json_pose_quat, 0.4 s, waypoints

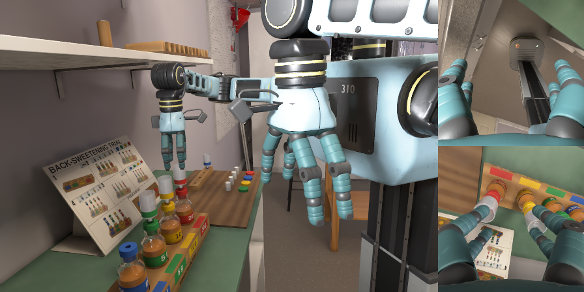R 450 -226 266, 2 -1 -100, 20 98 0, 56, tips 19 -36 131, 19 36 131, -19 36 131, -19 -36 131. L 331 202 330, 0 0 -100, 0 -100 0, 112, tips 19 66 131, 19 -66 131, -19 -66 131, -19 66 131. Base. Camera 517 514 485, -24 -94 -25, -96 26 -6
{"right": {"position": [0.450, -0.226, 0.266], "rotation": [0.009, 0.100, 0.995, -0.003], "gripper": 0.056, "thumb": [0.019, -0.036, 0.131], "index": [0.019, 0.036, 0.131], "middle": [-0.019, 0.036, 0.131], "ring": [-0.019, -0.036, 0.131]}, "left": {"position": [0.331, 0.202, 0.330], "rotation": [0.001, 1.000, 0.000, -0.001], "gripper": 0.112, "thumb": [0.019, 0.066, 0.131], "index": [0.019, -0.066, 0.131], "middle": [-0.019, -0.066, 0.131], "ring": [-0.019, 0.066, 0.131]}, "base": [0.000, 0.000, 0.000]}

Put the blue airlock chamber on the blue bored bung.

{"right": {"position": [0.388, -0.384, 0.246], "rotation": [0.035, 0.138, 0.990, -0.006], "gripper": 0.046, "thumb": [0.019, -0.031, 0.131], "index": [0.019, 0.032, 0.131], "middle": [-0.019, 0.032, 0.131], "ring": [-0.019, -0.032, 0.131]}, "left": {"position": [0.331, 0.200, 0.331], "rotation": [0.000, 1.000, 0.000, 0.000]}}
